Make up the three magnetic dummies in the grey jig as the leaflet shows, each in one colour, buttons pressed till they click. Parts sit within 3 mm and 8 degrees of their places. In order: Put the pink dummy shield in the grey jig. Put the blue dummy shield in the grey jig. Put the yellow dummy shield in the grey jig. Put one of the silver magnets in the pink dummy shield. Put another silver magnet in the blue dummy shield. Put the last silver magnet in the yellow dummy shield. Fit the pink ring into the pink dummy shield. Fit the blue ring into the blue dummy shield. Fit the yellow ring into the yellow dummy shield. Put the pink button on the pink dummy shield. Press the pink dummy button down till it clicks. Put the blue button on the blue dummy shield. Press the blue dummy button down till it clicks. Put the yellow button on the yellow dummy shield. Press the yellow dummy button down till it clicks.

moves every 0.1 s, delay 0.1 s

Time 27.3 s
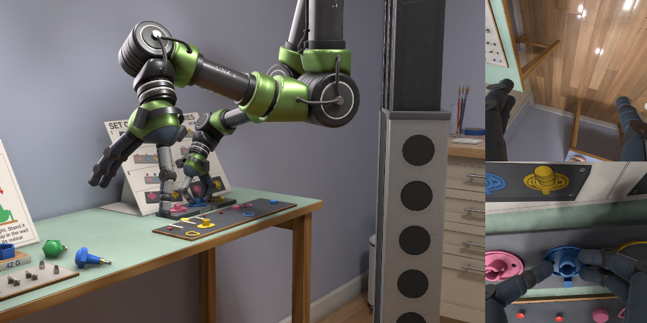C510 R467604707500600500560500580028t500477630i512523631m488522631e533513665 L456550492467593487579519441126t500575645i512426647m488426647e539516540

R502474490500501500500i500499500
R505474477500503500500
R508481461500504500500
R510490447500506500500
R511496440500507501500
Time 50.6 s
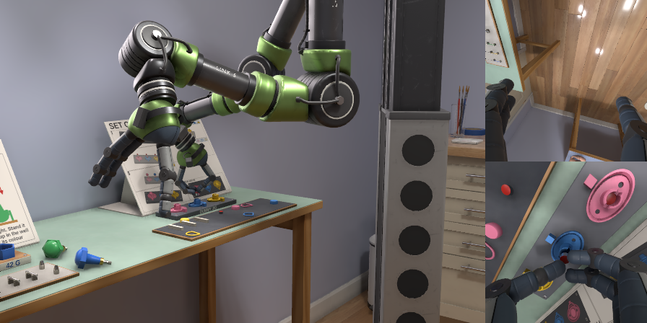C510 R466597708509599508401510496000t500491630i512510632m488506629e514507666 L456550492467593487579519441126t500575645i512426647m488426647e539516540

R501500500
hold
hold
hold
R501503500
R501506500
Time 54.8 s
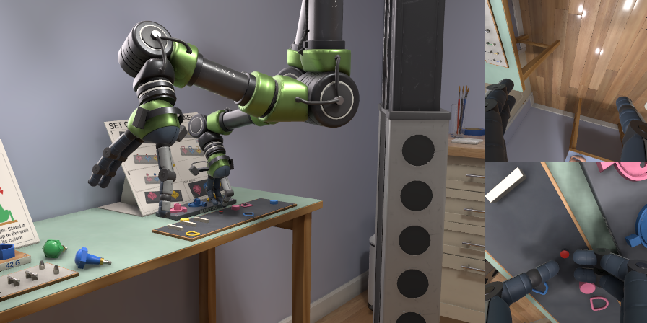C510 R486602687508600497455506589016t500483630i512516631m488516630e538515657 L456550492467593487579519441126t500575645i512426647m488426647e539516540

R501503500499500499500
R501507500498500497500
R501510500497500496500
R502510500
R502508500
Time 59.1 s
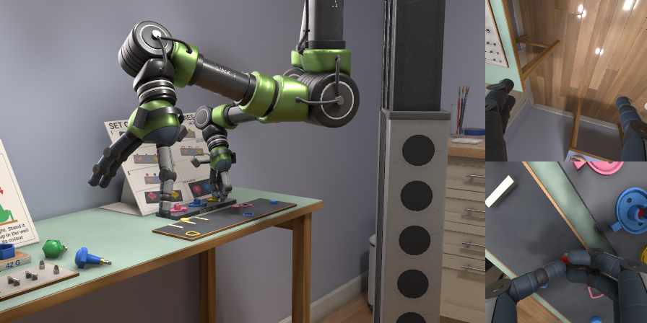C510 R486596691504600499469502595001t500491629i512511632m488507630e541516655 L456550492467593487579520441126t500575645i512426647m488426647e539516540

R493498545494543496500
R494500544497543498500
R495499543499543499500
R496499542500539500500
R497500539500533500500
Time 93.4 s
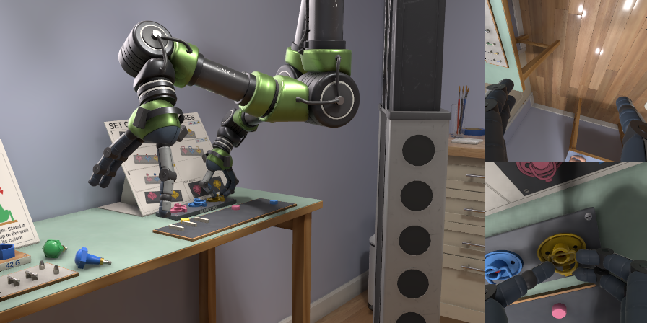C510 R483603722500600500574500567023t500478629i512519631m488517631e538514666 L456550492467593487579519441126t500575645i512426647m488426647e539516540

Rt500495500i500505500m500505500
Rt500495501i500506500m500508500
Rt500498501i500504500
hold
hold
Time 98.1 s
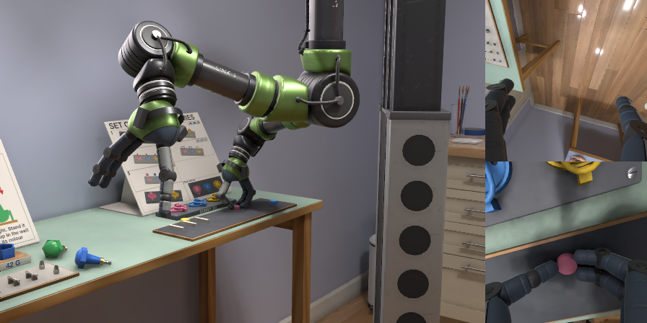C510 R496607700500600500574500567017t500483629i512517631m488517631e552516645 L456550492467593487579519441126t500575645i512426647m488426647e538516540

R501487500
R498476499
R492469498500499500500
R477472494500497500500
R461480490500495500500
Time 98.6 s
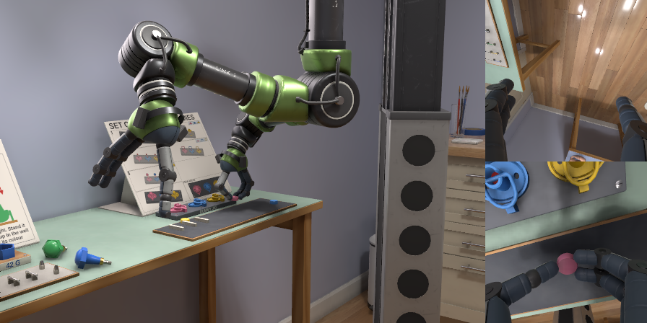C510 R494598699500600500574500568017t500483629i512517631m488517631e553516643 L456550492467593487579519441126t500575645i512426647m488426647e538516540

R448489488500493500500
R442495487499492500500
R441499486499492500500i500497499
R442500486499493501500m500496498
R447501487500494501500t500504498i500497498
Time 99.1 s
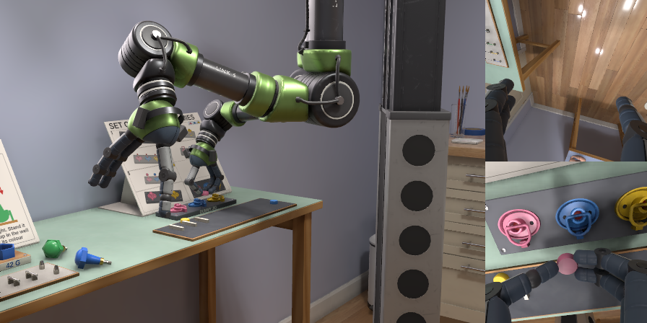C510 R470595694501600500566499575017t500483629i512517631m488517631e546516652 L456550492467593487579519441126t500575645i512426647m488426647e539516540

R455502489500495501500
R469506492
R482509495
R492508498
hold
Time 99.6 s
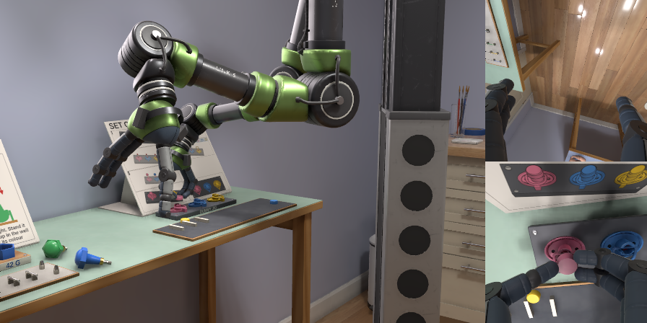C510 R454598690501600500562500579016t500483629i512517630m488516631e534514659 L456550492467593487579519441126t500575645i512426647m488426647e539516540

hold
hold
R501503499
R501506499
R501508500
R501507500
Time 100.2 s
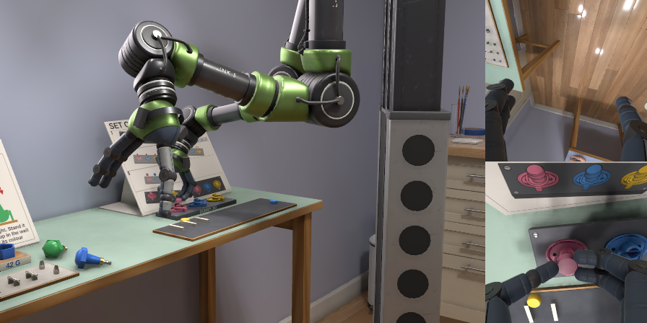C510 R454599690500600500562500579016t500483629i512517630m488516631e532514659 L456550492467593487579519441126t500575645i512426647m488426647e539516540

hold
hold
hold
hold
Rt500502499i500497499m500497499
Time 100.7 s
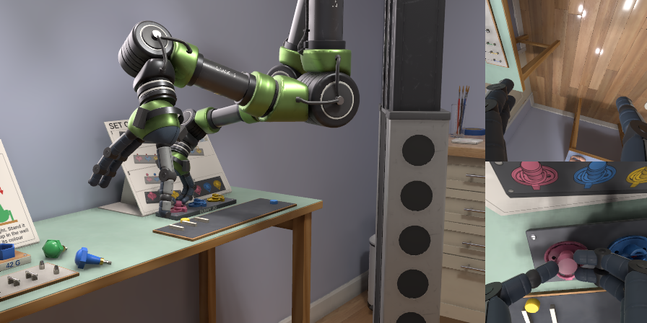C510 R454601690500600500562500579016t500483629i512517630m488516631e532514660 L456550492467593487579519441126t500575645i512426647m488426647e539516540

Rt500501500i500499500m500499500
Rt500499500i500501500m500501500
Rt500498500i500502500m500502500
Rt500496500i500504500m500504500
Rt500495500i500505500m500505500
Rm500505500
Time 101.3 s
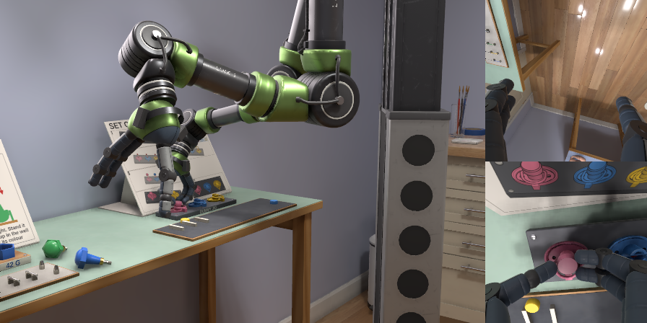C510 R454601690500600500562500579020t500481629i512519631m488518631e532514660 L456550492467593487579519441126t500575645i512426647m488426647e539516540

Rt500497500m500503499
hold
hold
R501499500
R501494500
R502490501501500499500
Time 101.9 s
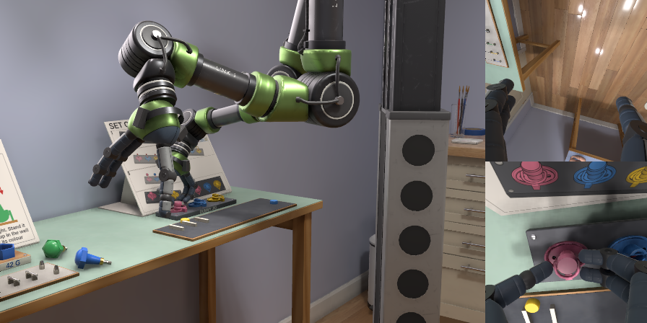C510 R454601690500600500562500579029t500476629i512523631m488523630e532514660 L456550492467593487579519441126t500575645i512426647m488426647e539516540

R504488503504500497500
R506490506508500494500
R508493509511500492500
R508495510511500492500
R507499509509500493500
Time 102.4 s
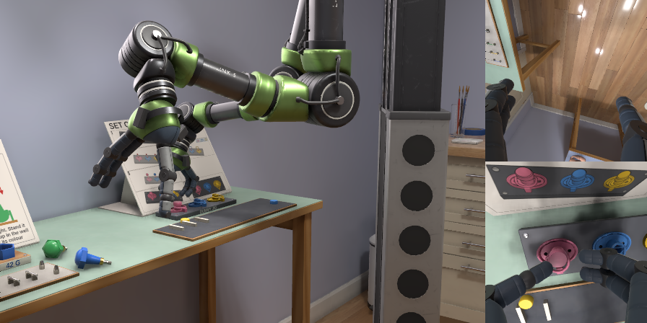C510 R456597693507599510561488578029t500476629i512523631m488523630e533514658 L456550492467593487579519441126t500575645i512426647m488426647e539516540

R506503507506500495500
R504506505
R502506502
R501506500
R501507499
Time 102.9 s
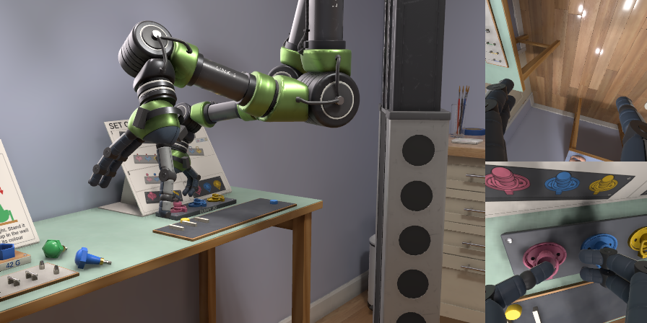C510 R457598695513598516560479577028t500477628i512523631m488523630e532514658 L456550492467593487579520441126t500575645i512426647m488426647e539516540

R501508499t500497502
R502509499
R502510499t500495504
R502511499t500493505
R502512499t500492506
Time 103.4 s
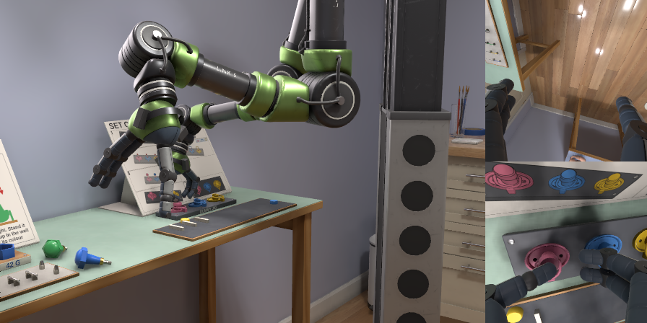C510 R457600695512598516560480577024t500481626i512523631m488523630e531514659 L456550492467593487579520441126t500575645i512426647m488426647e539516540

R502514500t500490507
Rt500488508
Rt500485509
Rt500483510
Rt500481511
Rt500480512
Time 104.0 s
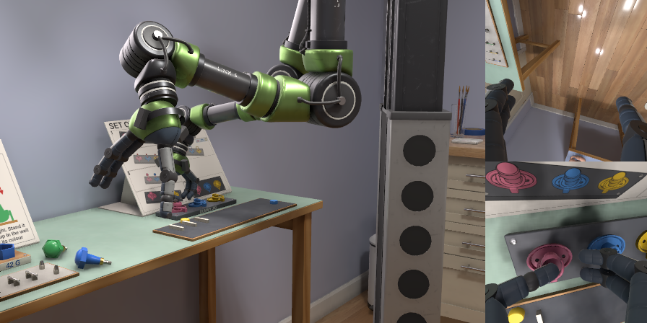C510 R456600694512598516560480577022t500483624i512523631m488523630e531513659 L457550492467593487579520441126t500575645i512426647m488426647e539516540

R504510501t500478512
R504500501t500477512
R504490501t500477511
R506487501500500499500t500478509
R510490502
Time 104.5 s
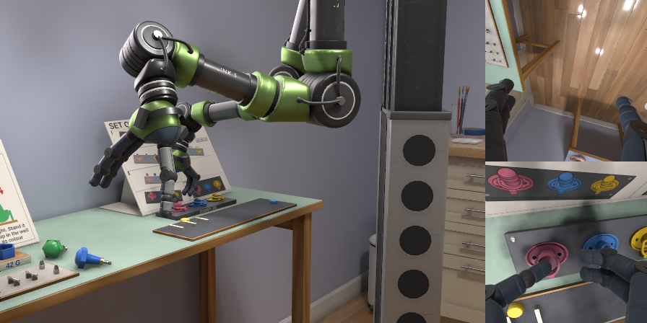C510 R457597695512598516560480577034t500471633i512523631m488523630e532514658 L456550492467593487579520441126t500575645i512426647m488426647e539516540

R521493506499500500500t500492501
R533495510499500501500t500499499
R546497514498500502500t500512495
R554498517497500503500t500515494
R558500520496500503500t500513495
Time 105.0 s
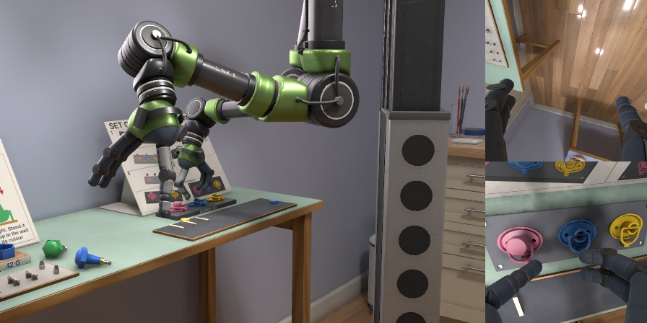C510 R469595699510599514561483578040t500466634i512523631m488523630e540515655 L456550492467593487579520441126t500575645i512426647m488426647e539516540

R559500520496500503500t500507497
R559500521496500502500
R559500520496500502500
R560500520496500503500
R560500520496500503500
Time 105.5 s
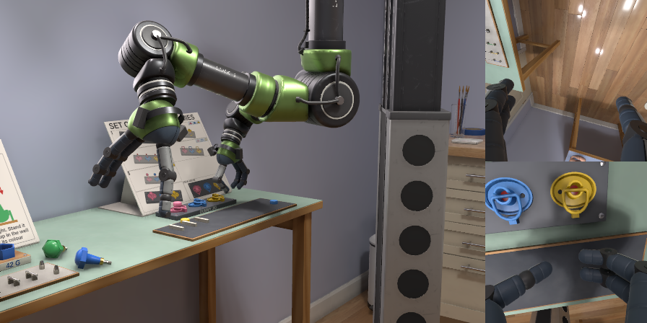C510 R495595708505600507561491579030t500475630i512523631m488523630e549516649 L456550492467593487579519441126t500575645i512426647m488426647e538516540

R561500520497500502500
R559501521497500502500
R551507518497500501500
R541514515497500501500
R526519509
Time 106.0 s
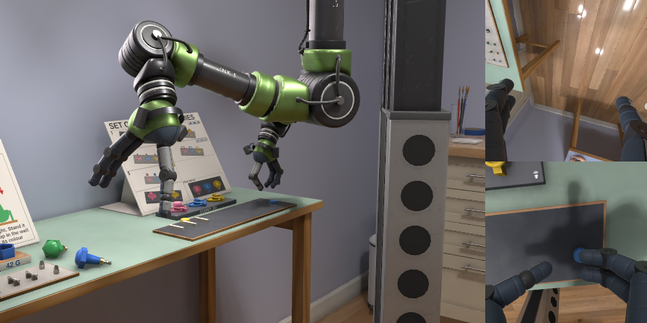C510 R520596716500600501562499579030t500476630i512523631m488523630e550516648 L456550492467593487579520441126t500575645i512426647m488426647e538516540

R513519504499500500500
R505512502
R502506500
hold
hold
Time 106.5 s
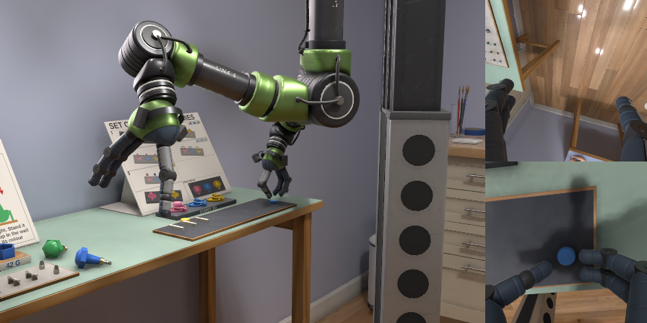C510 R525602718500600500562500579030t500476630i512523631m488523630e549516652 L456550492467593487579519441126t500575645i512426647m488426647e538516540

hold
R500505500
R500510501
R501512501
R501511501
R501507500
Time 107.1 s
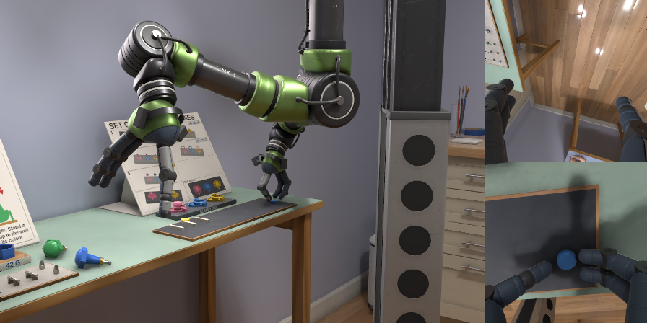C510 R525605718500600500561500579030t500476630i512523631m488523630e549516654 L456550492467593487579519441126t500575645i512426647m488426647e538516540

hold
hold
hold
Rt500504500i500496500m500496500
Rt500505500i500495500m500495500
Rt500505500i500495500
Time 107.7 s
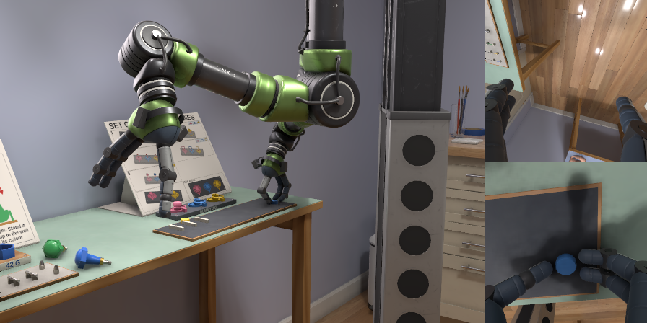C510 R525607718500600500562500579029t500476629i512522631m488522630e549516654 L456550492467593487579519441126t500575645i512426647m488426647e538516540

Rt500505500i500495500m500495500
Rt500505500i500495500m500495500
Rt500505500i500495500m500495500
Rt500501500i500499500m500499500
Rt500503498i500498498m500498498
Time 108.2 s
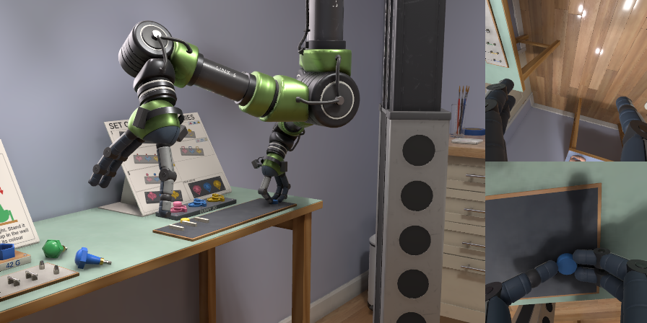C510 R525607718500600500562500579017t500482630i512516632m488517631e549516654 L456550492467593487579519441126t500575645i512426647m488426647e538516540

Rt500504497i500497498m500497498
Ri500497498
Rt500504498i500496498m500496498
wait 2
R501494500
R500486499
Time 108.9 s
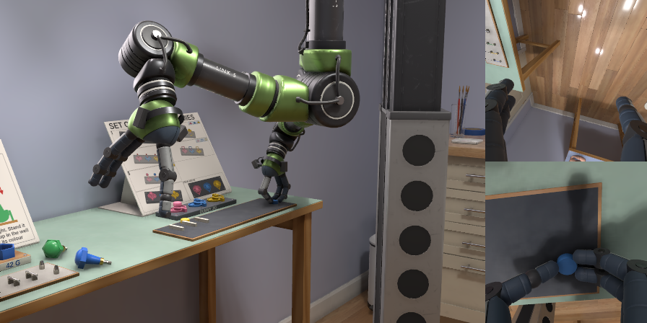C510 R525607718500600500562500579016t500483629i512516631m488517631e549516654 L456550492467593487579519441126t500575645i512426647m488426647e538516540

R496475499500499501500
R489468497500498501500
R472471495500497500500
R455481490500496500500
R443491488500495500500
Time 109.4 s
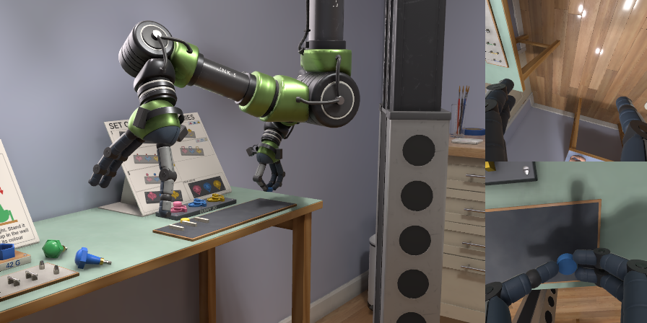C510 R519596717500600500560500580016t500483629i512516631m488517631e549516651 L456550492467593487579519441126t500575645i512426647m488426647e538516540

R438497488500494500500
R436499488500494501500
R436500488500494501500
R436500487499494501500
R437500488499494501500
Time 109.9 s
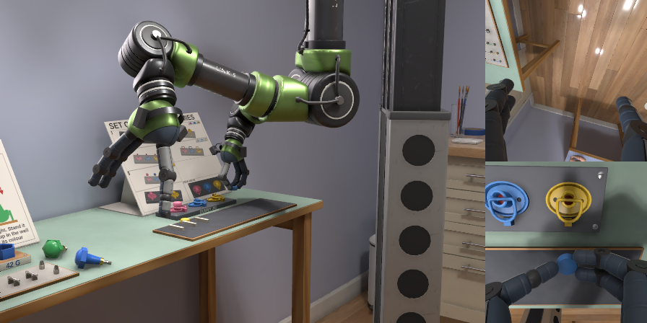C510 R491595712501600500552499585016t500483629i512516631m488517631e545516655 L456550492467593487579519441126t500575645i512426647m488426647e538516540

R442500488500495501500
R449502490500497501500
R464506493500498501500
R478510496
R491508498
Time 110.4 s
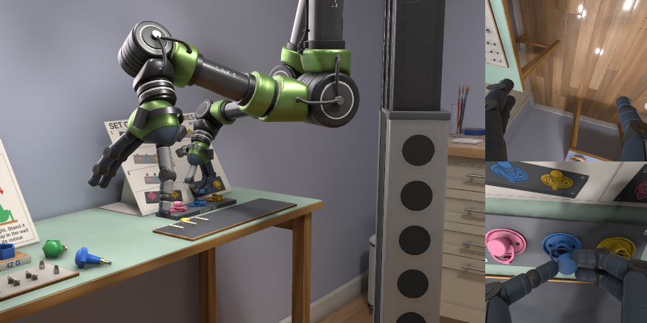C510 R468596707501600500547500588016t500483629i512516631m488517631e534514664 L456550492467593487579519441126t500575645i512426647m488426647e539516540

R497504499
hold
hold
hold
R501502500
R501506500
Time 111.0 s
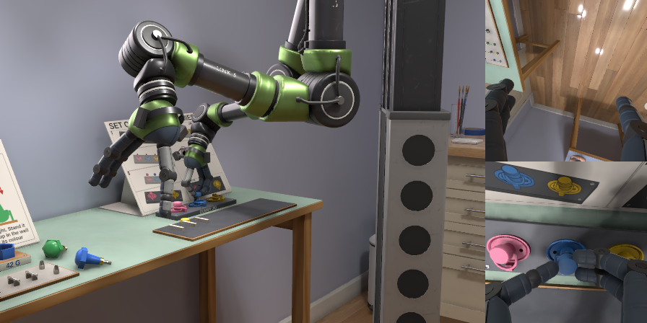C510 R466598707500600500547500588016t500483629i512516631m488517631e532513665 L456550492467593487579519441126t500575645i512426647m488426647e539516540

R501507500
R501507500
hold
hold
hold
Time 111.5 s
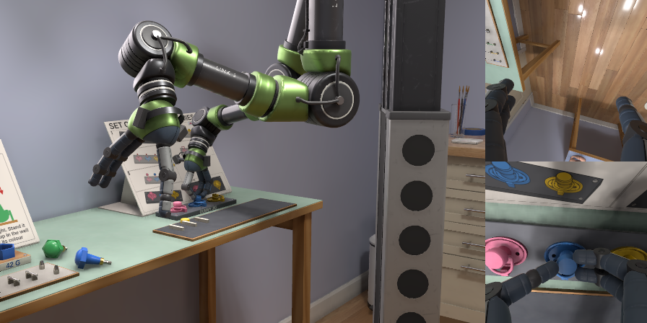C510 R466601707500600500547500588016t500483629i512516631m488517631e532513666 L456550492467593487579519441126t500575645i512426647m488426647e539516540

hold
Rt500502500i500498499m500498499
Rt500501500i500499500m500499500
Rt500498500i500502500m500502500
Rt500497499i500503500m500503500
Rt500496500i500505500m500505500
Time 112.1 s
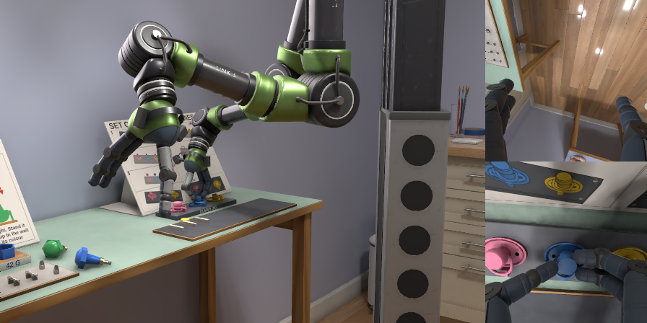C510 R466601707500600500547500588017t500482630i512516631m488517631e532513666 L456550492467593487579519441126t500575645i512426647m488426647e539516540

Rt500495500i500506500m500505500
hold
hold
hold
Ri500500499
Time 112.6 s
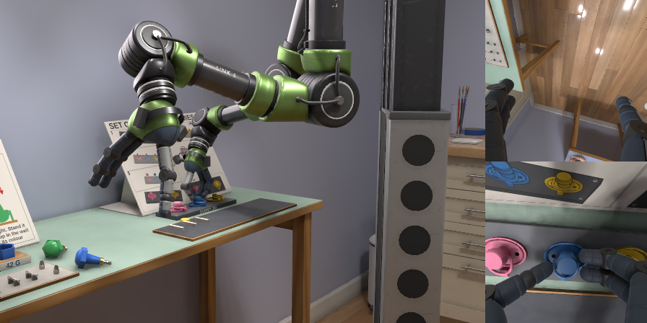C510 R466601707500600500547500588029t500476629i512523631m488523631e532513666 L456550492467593487579519441126t500575645i512426647m488426647e539516540

R501497499
R501492500
R502489502503500499500
R504489506507500497500
R506491508510500494500
R507494510512500493500
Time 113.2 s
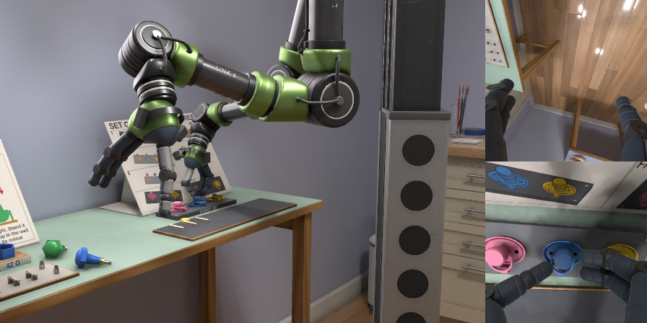C510 R467598708502600505547495588029t500476629i512523630m488523631e533513665 L456550492467593487579519441126t500575645i512426647m488426647e539516540

R507497510511500494500
R506502509509500496500
R504505506
R502506502
R501506500
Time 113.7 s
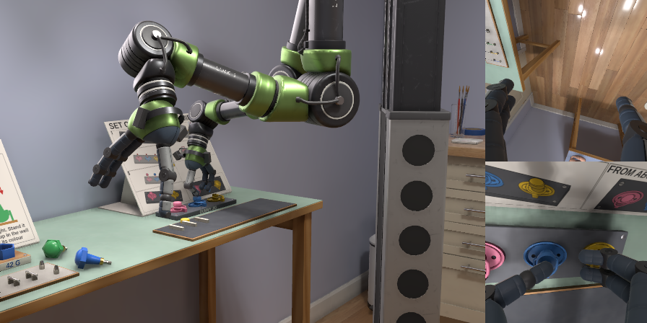C510 R470598712509598518546480587029t500476629i512523630m488523631e534514663 L456550492467593487579519441126t500575645i512426647m488426647e539516540

R501506499
R501507499t500498501
R501508499t500497502
R501509499t500496503
R501511499t500494504
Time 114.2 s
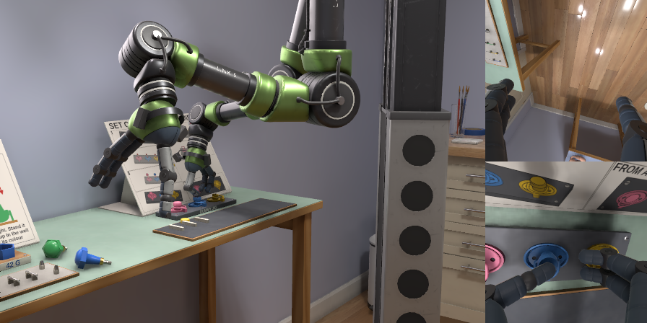C510 R469599712509598518546480587026t500480626i512523630m488523631e533513663 L456550492467593487579520441126t500575645i512426647m488426647e539516540

R501511500501500499500t500493505
R501513500t500491507
R502513501t500489508
Rt500487509
Rt500485510
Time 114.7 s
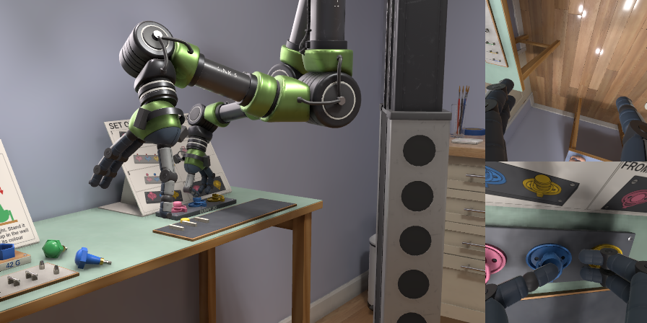C510 R469600711509598518545480587023t500483624i512523630m488523631e532513663 L457550491467593487579520441126t500575645i512426647m488426647e539516540

Rt500484511
Rt500482511
Rt500481512
R502506502t500480512
R502494501t500479511
R502488498t500480510
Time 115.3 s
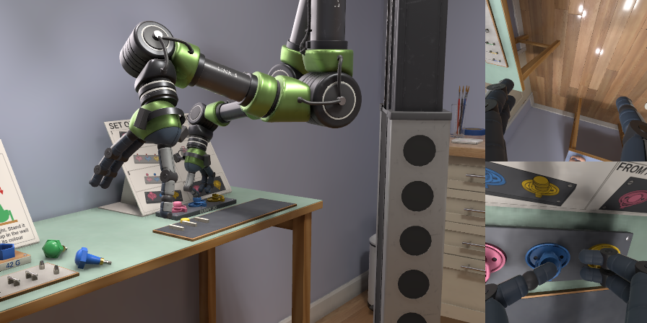C510 R469599712508598518546480587026t500480628i512523630m488523631e533513663 L457550492467593487579520441126t500575645i512426647m488426647e539516540

R501488493500500499500t500483507
R499491484499497500500t500489503
R498494473498492501500t500500499
R496495464498484501500t500511495
R496498459497474501500t500513494
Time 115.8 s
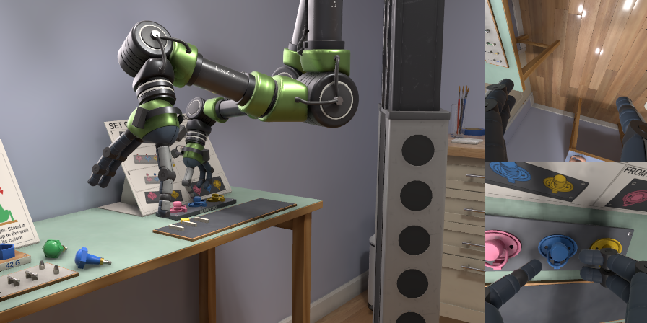C510 R468595706508598517540481590043t500463635i512523630m488523631e536514660 L456550492467593486579519441126t500575645i512426647m488426647e538516540

R495499459496466501500t500511495
R495500460495461501500
R495500462494458500500
R495500463494457499500
R495499464494457498500
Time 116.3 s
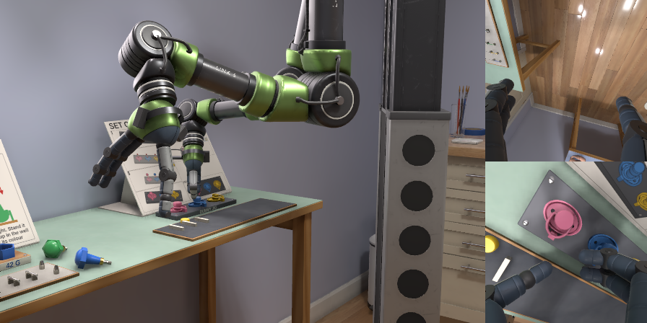C510 R465595688498599512487487598030t500476630i512523630m488523631e537515656 L456550492467593487579519441126t500575645i512426647m488426647e539516540

R495499463494457498500
R495500462495458497500
R494500461496459497500
R495504463496462497500
R495510467497467497500
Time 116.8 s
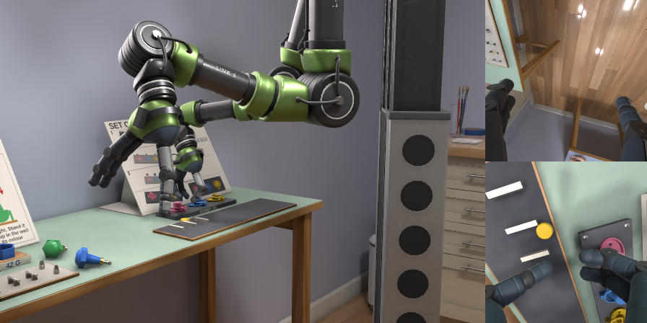C510 R463595671497600503429495571030t500476630i512523630m488523631e531514655 L456550492467593487579519441126t500575645i512426647m488426647e539516540

R497517475498475497500
R498519486499485498500
R500515494499492499500
R501509499
hold
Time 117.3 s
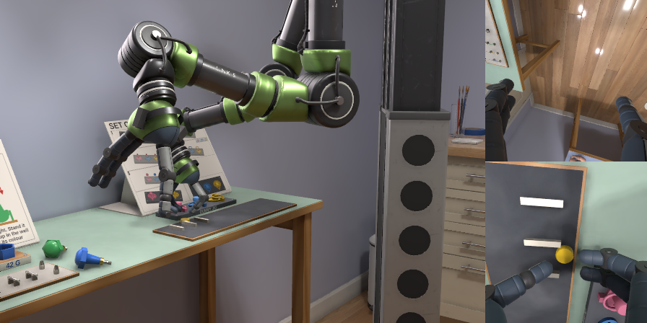C510 R461601662500600500411500547030t500476630i512523630m488523631e524512654 L456550492467593487579519441126t500575645i512426647m488426647e539516540

hold
hold
R501505499
R501510498
R501512498
